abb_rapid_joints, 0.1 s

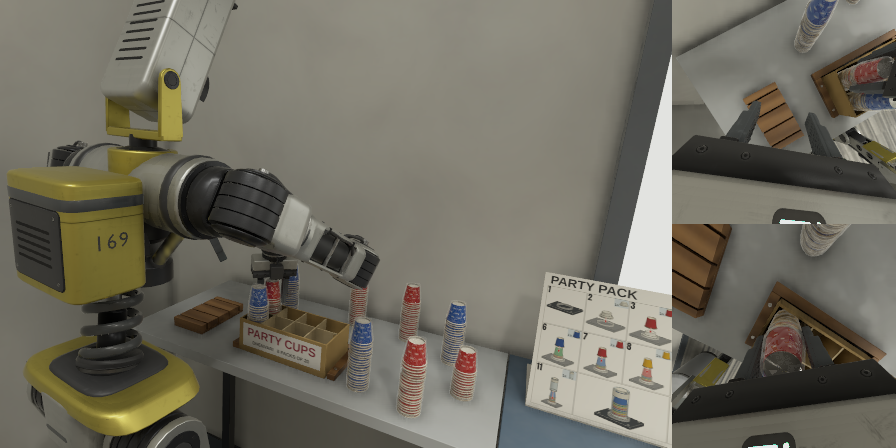R joints 61 10 -78 89 -121 89 24, 421 38 113, 7 9 -99, 77 -63 0, 49. L joints 78 71 -88 125 -107 62 22, 417 227 198, 34 -23 -91, -57 -82 0, 63. Torso joints 468. Base. Camera -374 -617 555, 84 50 -22, 52 -85 7
T_ROB_R: MoveAbsJ [61.4,9.8,-78.0,88.6,-120.9,89.1,23.8], vmax, fine, tool0;
T_ROB_R: g_MoveTo 49.1;
T_ROB_L: MoveAbsJ [78.1,70.9,-88.0,124.9,-107.4,62.0,22.2], vmax, fine, tool0;
T_ROB_L: g_MoveTo 63.0;
Set_torso [468.1];
Set_base [0.0,0.0,0.0];

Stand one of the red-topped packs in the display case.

T_ROB_R: g_MoveTo 63.0;
Set_base [-0.2,0.0,0.0];
